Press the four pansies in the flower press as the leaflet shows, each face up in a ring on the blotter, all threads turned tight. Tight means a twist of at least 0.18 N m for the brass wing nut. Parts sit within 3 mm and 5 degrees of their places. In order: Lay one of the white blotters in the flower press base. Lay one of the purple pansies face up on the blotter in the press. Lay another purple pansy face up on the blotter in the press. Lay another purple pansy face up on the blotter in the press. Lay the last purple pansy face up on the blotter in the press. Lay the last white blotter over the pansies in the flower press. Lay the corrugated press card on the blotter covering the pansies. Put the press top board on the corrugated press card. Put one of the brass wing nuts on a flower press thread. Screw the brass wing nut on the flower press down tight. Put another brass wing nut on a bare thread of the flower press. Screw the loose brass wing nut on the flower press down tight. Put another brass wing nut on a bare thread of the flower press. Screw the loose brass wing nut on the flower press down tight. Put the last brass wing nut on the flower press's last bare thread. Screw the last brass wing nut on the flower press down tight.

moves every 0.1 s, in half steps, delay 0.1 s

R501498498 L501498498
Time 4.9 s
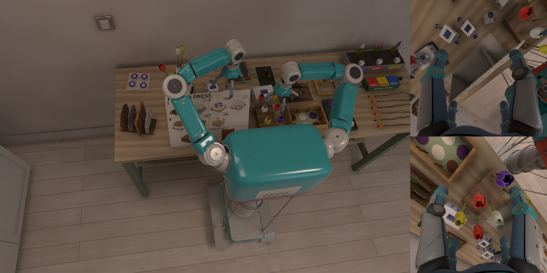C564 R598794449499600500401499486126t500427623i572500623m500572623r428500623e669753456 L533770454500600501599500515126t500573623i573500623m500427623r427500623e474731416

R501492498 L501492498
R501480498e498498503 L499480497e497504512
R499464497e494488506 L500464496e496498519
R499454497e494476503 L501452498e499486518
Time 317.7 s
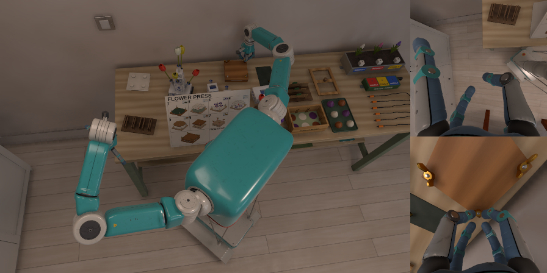C564 R568829548500600500484499599019t500484623i516500623m500516623r483500623e599755485 L411746357474594521563500577024t500519623i594500610m500482623r404500608e417728281

R500498500499388502500e497498501
R501498498499388502500
R500496500499388502500
R501496498499388502500
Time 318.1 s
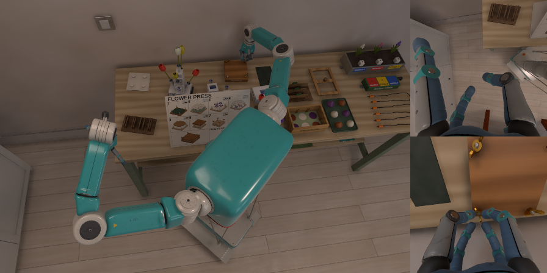C564 R568829548499600500422499562019t500484623i516500623m500516623r483500623e599755485 L411746357474594521563500578024t500519623i594500610m500482623r404500608e417728281

R501498498499388502500
R503498499500388500500
R500498500500388500500
R500498500499388502500e498500499
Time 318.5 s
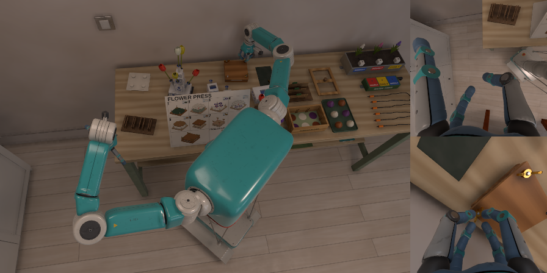C564 R568829548500600500404500472019t500484623i516500623m500516623r483500623e599757484 L411746357474594521563500577024t500519623i594500610m500482623r404500608e417728281

R501506498499388502500
R501512498499396502500
R501510498500436500500
R502502501502476501500
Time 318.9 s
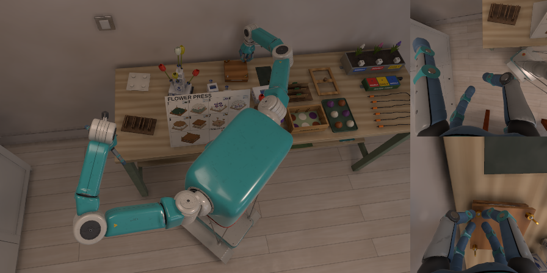C564 R568831547500600499446499416019t500484623i516500623m500516623r483500623e598758485 L411746357474594521563500577024t500519623i594500610m500482623r404500608e417728282

hold
hold
hold
hold
R501508498500550500500
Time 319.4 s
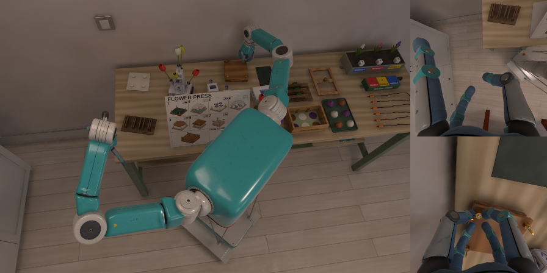C564 R568831548500600500455500411019t500484623i516500623m500516623r483500623e598758485 L411746357474594521563500577024t500519623i594500610m500482623r404500608e417728282

R501516498500598500500
R501512498501614498500e495500501
R500502500501614498500e493496503
R500498500500614500500
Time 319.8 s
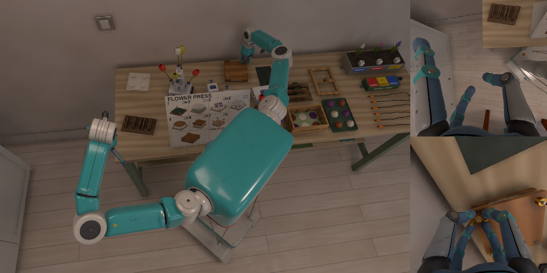C564 R568834548500600500409500459019t500484623i517500623m500516623r483500623e598759485 L412745357474594521563500577024t500519623i594500610m500482623r404500608e417728282

R501498498500616500500
R501498498501616498500r501500501
R501498498501616498500e496490502
R501498498500616500500
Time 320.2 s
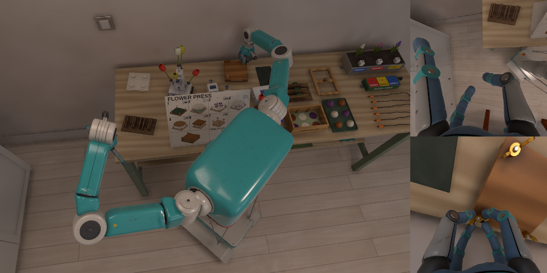C564 R568834548500600500415500553019t500484623i517500623m500516623r483500624e598758485 L412746357474594521563500577024t500519623i594500610m500482623r404500608e417728281

R500496500500614500500
R500498500501616498500r501500499
R500498500501616498500
R501498498501614498500r501500499
